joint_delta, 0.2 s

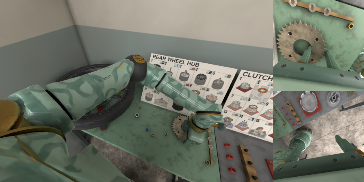R joints 30 137 -22 114 161 -93 28, 314 -477 341, 1 1 -100, 1 -100 -1, 110. L joints 95 1 -111 84 -115 81 -17, 447 -42 24, 0 0 -100, -97 -23 0, 46. Torso joints 293. Base. Head 35 45. Camera 151 46 531, 58 41 -71, 57 -82 0

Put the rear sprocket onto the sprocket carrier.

R501500499501500500500500 L508502503506503505501481 B500500500 E499500
